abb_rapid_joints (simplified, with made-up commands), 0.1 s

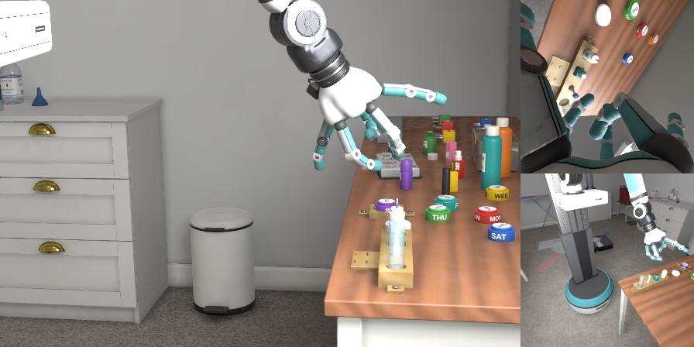R joints -18 50 104 -3 -9 50, 683 203 176, 55 19 -81, 76 -52 39, 158, tips 0 -119 127, -20 7 94, 69 95 130, -18 25 146, -29 -10 147. Torso joints 861. Base. Camera 478 -1100 433, 0 98 -22, 100 -1 -2
MoveAbsJ [-17.8,49.6,104.2,-3.2,-9.4,49.7], v10, fine, tool0;
g_MoveTo 158.1;
Set_thumb [0.0,-118.8,127.0];
Set_index [-20.4,6.6,93.9];
Set_middle [68.9,94.6,129.6];
Set_ring [-17.9,24.6,146.4];
Set_little [-28.9,-9.9,146.7];
Set_torso [860.8];
Set_base [0.0,0.0,0.0];

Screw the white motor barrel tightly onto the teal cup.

MoveAbsJ [-18.6,49.2,100.6,-4.6,-0.7,44.0], v150, fine, tool0;
g_MoveTo 157.9;
Set_thumb [0.0,-119.0,126.8];
Set_index [-20.4,6.6,93.6];
Set_middle [69.1,94.8,129.4];
Set_ring [-18.0,24.8,146.5];
Set_little [-29.7,-10.1,147.0];
Set_base [-0.2,0.0,0.0];
